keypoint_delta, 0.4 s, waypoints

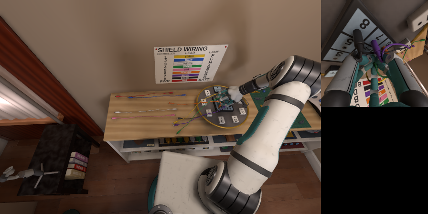R 391 772 535, -57 82 9, -81 -58 8, 9, tips 0 -13 143, 11 -3 143, 7 10 143, -8 10 144, -11 -4 143. Base. Camera 864, 0 85 53, 100 0 0

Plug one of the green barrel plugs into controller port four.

R502493499518512500482486503t500488504i516495504m506509504r495509504l489497504 B500500500
